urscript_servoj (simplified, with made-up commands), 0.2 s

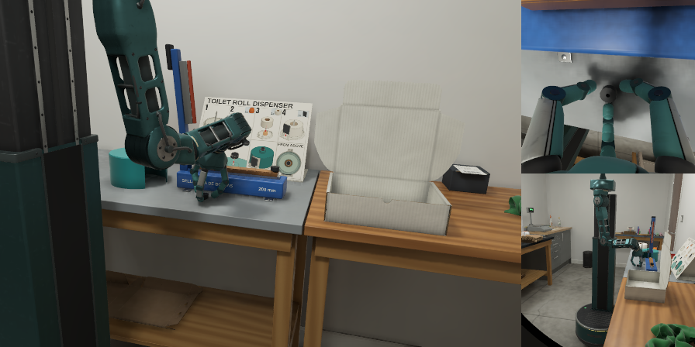R joints -66 4 96 53 -93 101, 105 355 19, -20 11 -97, 86 -45 -23, 42, tips 0 -29 153, 25 14 153, -25 14 152. Torso joints 757. Base. Camera 489 -660 373, -20 94 -26, 97 22 4
servoj([-1.1515, 0.0774, 1.6768, 0.9307, -1.6228, 1.7542])
rq_move(183)
set_thumb([0.000, -0.029, 0.153])
set_index([0.025, 0.014, 0.153])
set_middle([-0.025, 0.014, 0.152])
set_torso([0.757])
set_base([0.000, 0.000, 0.0000])

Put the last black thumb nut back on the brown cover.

servoj([-1.1517, 0.0775, 1.6745, 0.9313, -1.6228, 1.7543])
rq_move(215)
set_thumb([0.000, -0.018, 0.153])
set_index([0.015, 0.008, 0.153])
set_middle([-0.016, 0.009, 0.152])
